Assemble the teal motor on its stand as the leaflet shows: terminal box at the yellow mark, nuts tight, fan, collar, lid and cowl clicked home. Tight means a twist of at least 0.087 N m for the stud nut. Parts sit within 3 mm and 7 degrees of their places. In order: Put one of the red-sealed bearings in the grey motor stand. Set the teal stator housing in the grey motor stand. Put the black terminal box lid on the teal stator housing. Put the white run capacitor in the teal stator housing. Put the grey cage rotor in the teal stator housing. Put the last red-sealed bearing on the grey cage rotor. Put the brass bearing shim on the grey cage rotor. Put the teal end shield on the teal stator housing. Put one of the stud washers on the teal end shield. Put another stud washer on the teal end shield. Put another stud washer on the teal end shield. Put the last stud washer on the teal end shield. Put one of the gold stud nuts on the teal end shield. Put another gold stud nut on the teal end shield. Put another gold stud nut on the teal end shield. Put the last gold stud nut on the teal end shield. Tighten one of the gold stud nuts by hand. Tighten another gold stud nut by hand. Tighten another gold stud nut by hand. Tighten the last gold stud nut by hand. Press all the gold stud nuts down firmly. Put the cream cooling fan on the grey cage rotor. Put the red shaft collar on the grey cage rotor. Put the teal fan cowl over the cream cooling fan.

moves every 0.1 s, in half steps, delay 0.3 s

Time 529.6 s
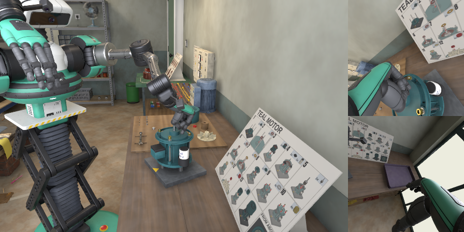C520 R418527390500600500580501440096t515488623i521606624m504606625r487607622l472604602e327517381 L506587453491598516415501448000t521456580i518456623m506456574r490460567l478461560e465523511

hold
hold
hold
L498498502
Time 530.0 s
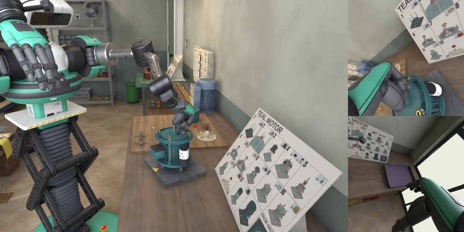C520 R420528389499600501580501440096t515488623i521606624m504606625r487607622l472604602e327517381 L507588452490598516415500447000t521456580i518453624m506456574r490460567l478461560e466523512

hold
hold
hold
hold
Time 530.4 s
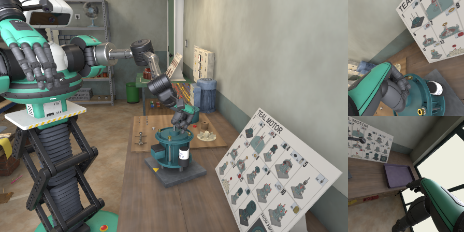C520 R419527390499600500580501440096t515488623i521606624m504606625r487607622l472604602e327517381 L507587453490598516415500447000t521456580i518453624m506456574r490460567l478461560e466523512

L513502483
L530506470
L537508484
L536506508
L512504531
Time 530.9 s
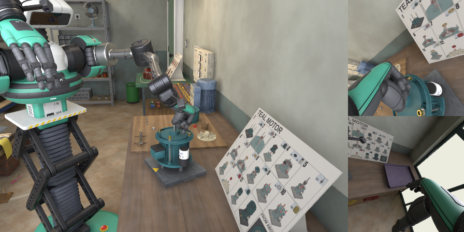C520 R419527390499600500580501440096t515488623i521606624m504606625r487607622l472604602e327517381 L508587451490598516415500447000t521456580i518453624m506456574r490460567l478461560e465523510

L489502539
L484500531i499499500
hold
Li498497501
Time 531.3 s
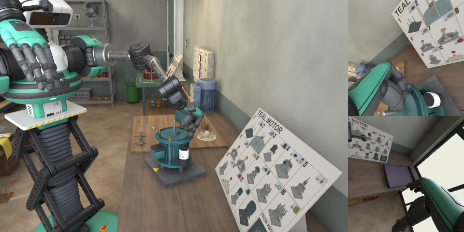C520 R419527389499600501580501440096t515488623i521606624m504606625r487607622l472604602e327517381 L514589451490598516415500448000t521456580i518453624m506456574r490460567l478461560e465525509

hold
hold
hold
L484500527i498497501
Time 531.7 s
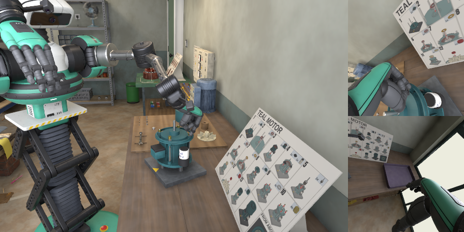C520 R420528388499600501580502440096t515488623i521606624m504606625r487607622l472604602e327517381 L514589452491599515414500448000t521456580i518453624m506456574r490460567l478461560e466524512

L482500527i497497501
L476500522i497496501
L471498520
L470498522
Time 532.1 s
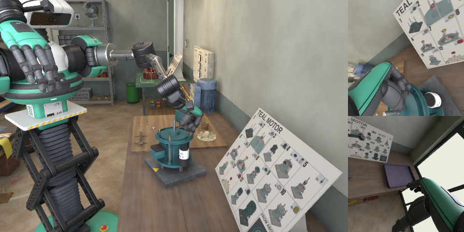C520 R420528388499600501580502440096t515488623i521606624m504606625r487607622l472604602e327517381 L514589452492599514414500448000t521456580i518454624m506456574r490460567l478461560e466524512

Li497500500
Li497500500
Li497501499
Li498503499
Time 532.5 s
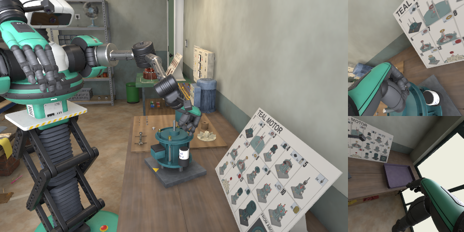C520 R420528388499600501580502440096t515488623i521606624m504606625r487607622l472604602e327517381 L513588450492599514414500448000t521456580i517447626m506456574r490460567l478461560e466524512

Li498506498
L472500524i499508497
L465500520e498492500
L459498517i498506498e498492498
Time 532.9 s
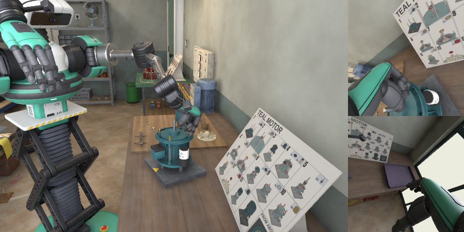C520 R420528388499600501580502440096t515488623i521606624m504606625r487607622l472604602e327517381 L513588450492599514414500449000t521456580i517446626m506456574r490460567l478461560e466524512

L457498515i498509497
L463496512i498513496
L471494510i499517495
L476492522504496504500i500522494
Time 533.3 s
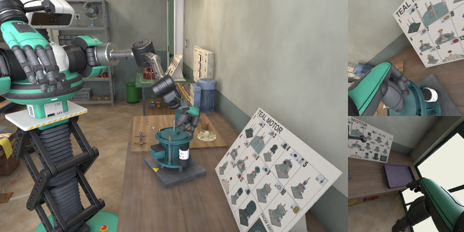C520 R421528388499600501580502440096t515488623i521606624m504606625r487607622l472604602e327517381 L511588449492599514414501449000t521456580i517439628m506456574r490460567l478461560e465523511

L478492533i501524493
L478492533i501525493
Li502525492
Li502525492
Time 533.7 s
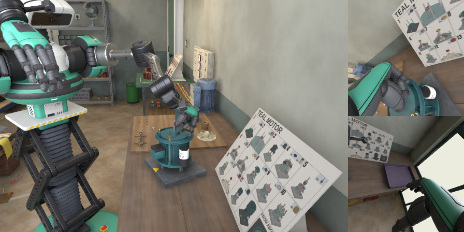C520 R421528388499600501580502440096t515488623i521606624m504606625r487607622l472604602e327517381 L510588449492599514413500450000t521456580i517437628m506456574r490460567l478461560e465523510

Li503524492
Li503525491
L494484506i500505498
L515488487i498498501
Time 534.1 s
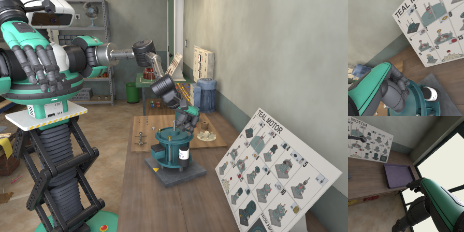C520 R421528388499600501580502440096t515488623i521606624m504606625r487607622l472604602e327517381 L510588450491599515413500450000t521456580i516448626m506456574r490460567l478461560e466522512

L523490480i499493503
L519490481i499494502
L509490493i500498501
Li499498501
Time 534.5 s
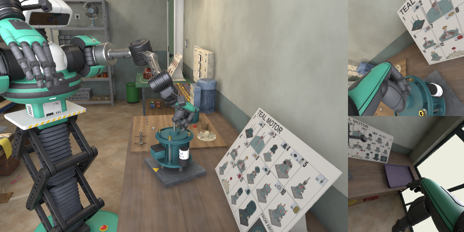C520 R418527390499600500580501440096t515488623i521606624m504606625r487607622l472604602e327517381 L509585451490598516415500448000t521457581i518457623m506456574r490460567l478461560e465522511

hold
hold
hold
hold
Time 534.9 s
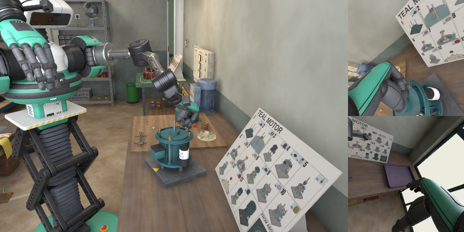C520 R419527390499600501580501440096t515488623i521606624m504606625r487607622l472604602e327517381 L510583449490598516415500448000t521456581i518454624m506456574r490460567l478461560e464522508

L502500498
L502502496
L502502496
L502502498
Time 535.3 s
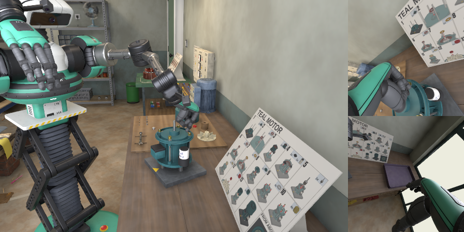C520 R419527389499600501580501440096t515488623i521606624m504606625r487607622l472604602e327517381 L511584449490598516415500448000t521456581i517454624m506456574r490460567l478461560e464522508

hold
hold
hold
L483500515
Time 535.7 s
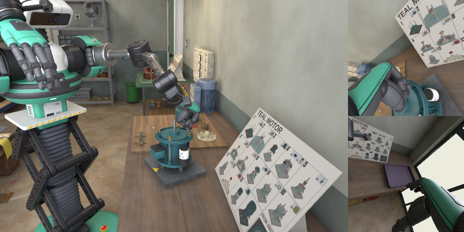C520 R419527390499600501580501440096t515488623i521606624m504606625r487607622l472604602e327517381 L511584449490598516415500448000t521456581i517454624m506456574r490460567l478461560e463523507

L470504528500498500500
L478510523
L491514507
L498510500
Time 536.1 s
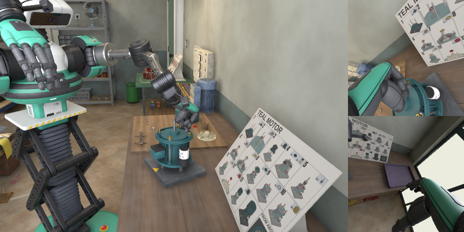C520 R419527389499600501580501440096t515488623i521606624m504606625r487607622l472604602e327517381 L509585450490598516415500448000t521456581i517454624m506456574r490460567l478461560e464523508

L500504498
hold
L500500502
L502500500
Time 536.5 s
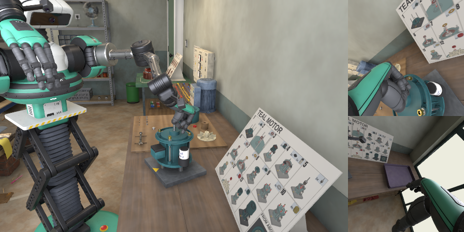C520 R419527390499600501580501440096t515488623i521606624m504606625r487607622l472604602e327517381 L507587452490598516415500447000t521456581i517454624m506456574r490460567l478461560e466523512

L513502485
L524504472502502500500
L531504484
L533504510
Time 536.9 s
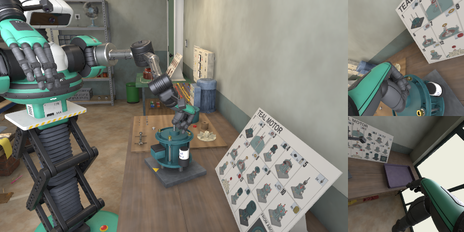C520 R419527390499600500580501440096t515488623i521606624m504606625r487607622l472604602e327517381 L508587452490598516415500447000t521456581i517454624m506456574r490460567l478461560e466523511

L512504531e514490529
L487502539e521484545
L484500531e514488533
hold
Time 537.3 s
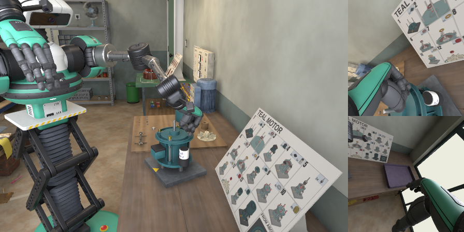C520 R419527389499600501580501440096t515488623i521606624m504606625r487607622l472604602e327517381 L514588451490598517415500448000t521456580i517454624m506456574r490460567l478461560e463526506

Li499497501
hold
L484500525i499497501
Li498497501
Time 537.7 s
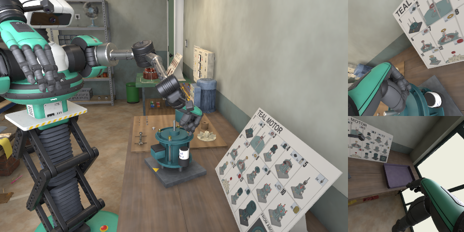C520 R420528388499600501580502440096t515488623i521606624m504606625r487607622l472604602e327517381 L514588451491598515414500449000t521456581i518455624m506456574r490460567l478461560e466523511

Li498496501
Li497495501
L476500522
L471498520
L472498522
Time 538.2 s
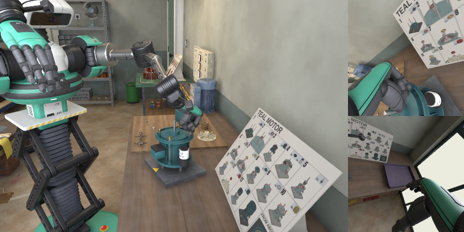C520 R420528388499600501580502440096t515488623i521606624m504606625r487607622l472604602e327517381 L514588451491598515414500449000t521456580i518455624m506456574r490460567l478461560e466523511

L474500524i497497501
hold
hold
hold
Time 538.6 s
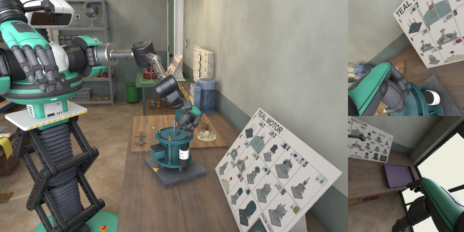C520 R421528388499600501580502440096t515488623i521606624m504606625r487607622l472604602e327517381 L513588451492599515414501449000t521456580i518451625m506456574r490460567l478461560e466523511

L478502527i498501499
L472502524i498502499
L467500520i498503499
L474492504
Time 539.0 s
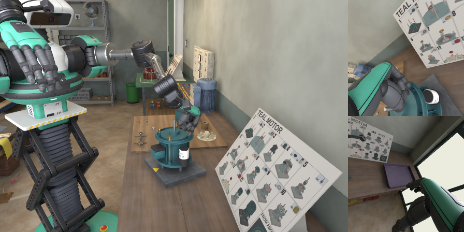C520 R420528388499600501580502440096t515488623i521606624m504606625r487607622l472604602e327517381 L512588450492599515414501449000t521456580i517448626m506456574r490460567l478461560e466523511

L483496489i500499500
L493498480
L501496482
L502494500i500501500
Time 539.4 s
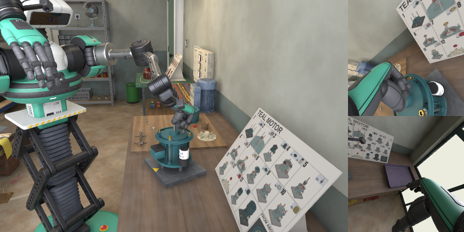C520 R418527391499600500580500440096t515488623i521606624m504606625r487607622l472604602e327517381 L506587453491598516415501448000t521456580i517451625m506456574r490460567l478461560e465523512

L501494518i500500501
L501494516
L500498506
hold
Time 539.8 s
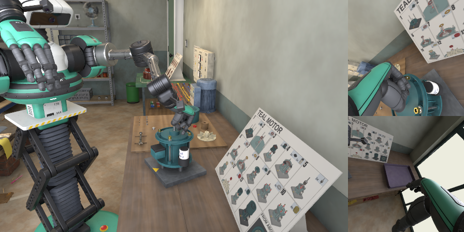C520 R419528389499600501580501440096t515488623i521606624m504606625r487607622l472604602e327517381 L507587451490598517415500448000t521456580i517452625m506456574r490460567l478461560e465523510

Li500499500
hold
hold
Li500498501
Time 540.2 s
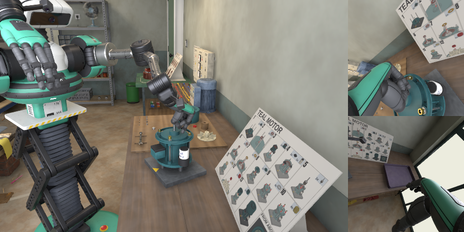C520 R419527390499600501580501440096t515488623i521606624m504606625r487607622l472604602e327517381 L507587452490598517415500448000t521456580i517453624m506456574r490460567l478461560e466523512

L498498504i499498501
hold
L500498500
hold
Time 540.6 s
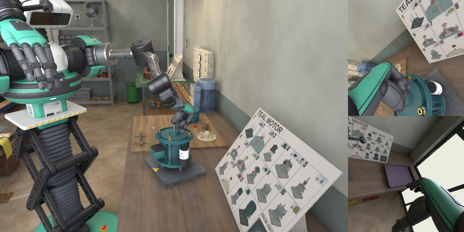C520 R419527390499600500580501440096t515488623i521606624m504606625r487607622l472604602e327517381 L507586452490598517415500448000t521456580i518454624m506456574r490460567l478461560e466523511

hold
L515506485498504500500
L534512472498506500500
L539512485500508500500
L536508508500508500500
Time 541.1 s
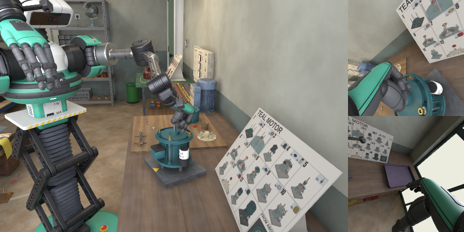C520 R419527390499600501580501440096t515488623i521606624m504606625r487607622l472604602e327517381 L507586452490598517414500448000t521456580i517452624m506456574r490460567l478461560e466522512

L514504531
L489500539498502500500e519480549
L484500531
L484500527
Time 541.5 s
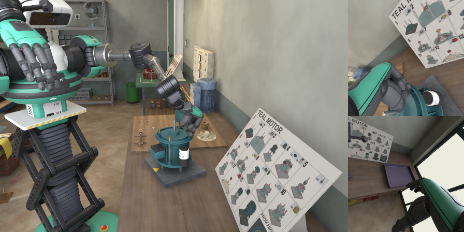C520 R419527389499600501580501440096t515488623i521606624m504606625r487607622l472604602e327517381 L514589451490598517412500453000t521456580i517452624m506456574r490460567l478461560e464525508

hold
Li499498501
hold
hold
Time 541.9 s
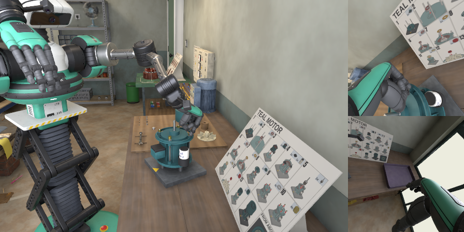C520 R420528388499600501580502440096t515488623i521606624m504606625r487607622l472604602e327517381 L514589452492599515411499454000t521456580i518453624m506456574r490460567l478461560e467523514

Li498498500
L486500527
L480500525
L473498520i497497501
L473498520506498502500i497497501
Li497499500
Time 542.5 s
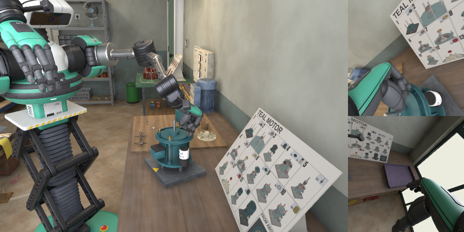C520 R420528388499600501580501440096t515488623i521606624m504606625r487607622l472604602e327517381 L514589452492599514411499454000t521456580i518454624m506456574r490460567l478461560e467523514

Li498503499
hold
Li498505498
hold
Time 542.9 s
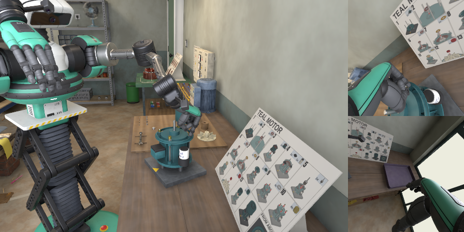C520 R420528388499600501580502440096t515488623i521606624m504606625r487607622l472604602e327517381 L513588451492599514411500455000t521456580i518447626m506456574r490460567l478461560e466522513

L474500524
L467500520i499509497
L461500519i500512496
L461498517
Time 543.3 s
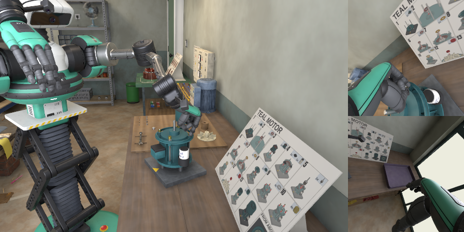C520 R420528388499600501580502440096t515488623i521606624m504606625r487607622l472604602e327517381 L513588451493599514411500455000t521456580i517446626m506456574r490460567l478461560e467522514

L465496514i500517495
L469494510i501521494
L477492520i501523493
L480492531i501524493
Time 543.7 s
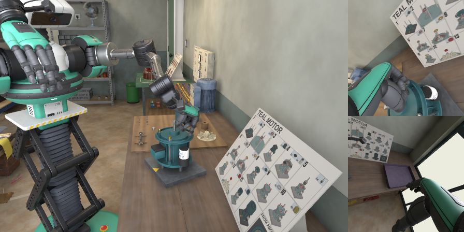C520 R421528388499600501580502440096t515488623i521606624m504606625r487607622l472604602e327517381 L510588449493599515410500455000t521456580i517438628m506456574r490460567l478461560e466522513

L497492518i499500500
Li499497501
Li499495502
hold
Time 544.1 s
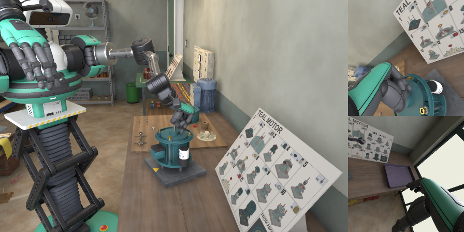C520 R418527390500600500580501440096t515488623i521606624m504606625r487607622l472604602e327517381 L506587454492598516411500454000t521457580i518458622m506456574r490460567l478461560e466522514

hold
hold
L496496504
hold
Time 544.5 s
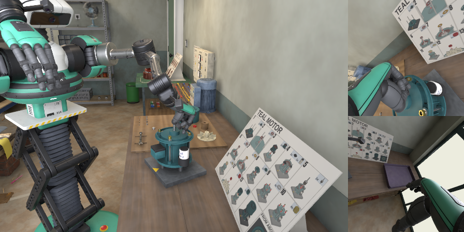C520 R420528389499600501580501440096t515488623i521606624m504606625r487607622l472604602e327517381 L508587453491598517411500454000t521456580i517453624m506456574r490460567l478461560e467522514

hold
hold
hold
hold
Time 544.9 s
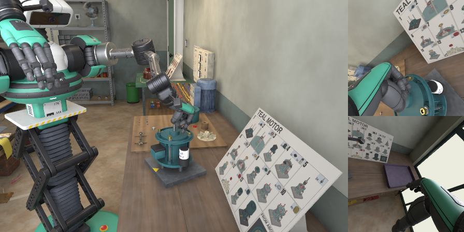C520 R419527390499600500580501440096t515488623i521606624m504606625r487607622l472604602e327517381 L507587453491598517411500453000t521456580i517452624m506456574r490460567l478461560e467522514

L509504481
L522508465
L531510480
L534508506500500498500
L514504529
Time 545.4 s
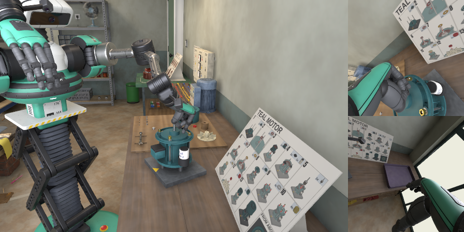C520 R419527390499600500580501440096t515488623i521606624m504606625r487607622l472604602e327517381 L508587452491598517411500453000t521456580i517452624m506456574r490460567l478461560e466523512

L491500542
L486500531e512484533
L493500520i499495502e505490514
hold
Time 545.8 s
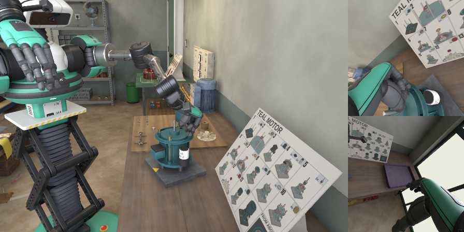C520 R419527389499600501580501440096t515488623i521606624m504606625r487607622l472604602e327517381 L513589451491598517411500454000t521456580i518454624m506456574r490460567l478461560e465525510

Li499493502
Li499493503
hold
hold
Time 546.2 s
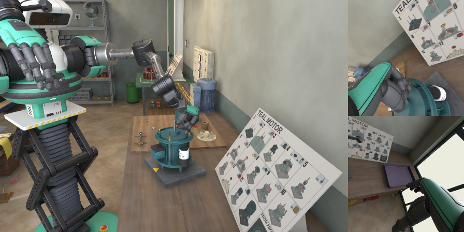C520 R419527390499600501580501440096t515488623i521606624m504606625r487607622l472604602e327517381 L511589455492598517411500454000t521456580i518457623m506456574r490460567l478461560e467523515

Li498489504
L498500496
L492500493i498488504
L494500496i498490503
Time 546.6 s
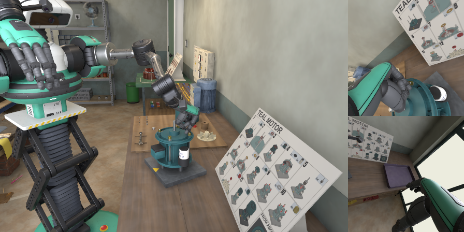C520 R419527390499600501580501440096t515488623i521606624m504606625r487607622l472604602e327517381 L511589455491598517411500454000t521456580i518457623m506456574r490460567l478461560e467523515

hold
hold
L502502500i499495501
hold
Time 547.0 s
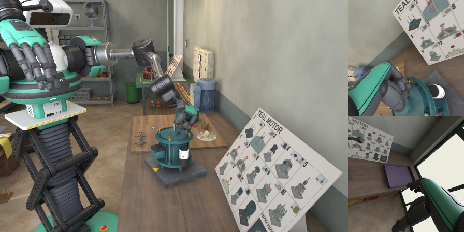C520 R419527390499600501580501440096t515488623i521606624m504606625r487607622l472604602e327517381 L510588454491598517411500454000t521456580i517450625m506456574r490460567l478461560e467523514

L500502500
L494502496i499497501
L488500493i499497501
L483498491i499498501
L483496489i501503499
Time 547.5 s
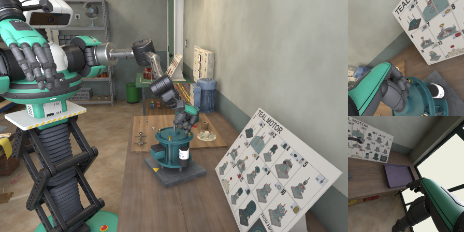C520 R419527390499600501580501440096t515488623i521606624m504606625r487607622l472604602e327517381 L509588454491598517411500453000t521456580i517449625m506456574r490460567l478461560e467523514

L489494487i501506498
L497492488
L502494500i500499500
L505496514i500498501
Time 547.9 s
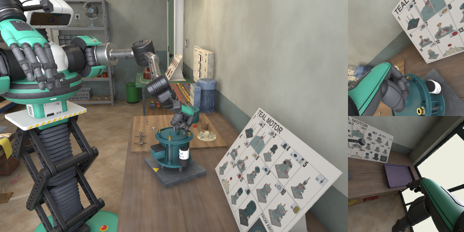C520 R419527390499600501580501440096t515488623i521606624m504606625r487607622l472604602e327517381 L506588452491598517411500453000t521456580i516447626m506456574r490460567l478461560e466522513

L503498514i500498501
hold
hold
L500498500
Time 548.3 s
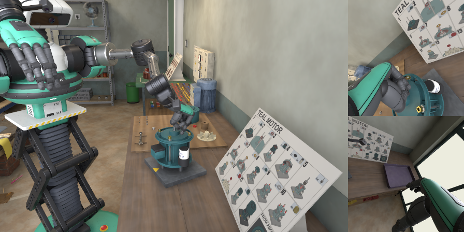C520 R419527389499600501580501440096t515488623i521606624m504606625r487607622l472604602e327517381 L506587452491598517412500453000t521456580i518454624m506456574r490460567l478461560e466522513

hold
hold
L502502500
L504502500
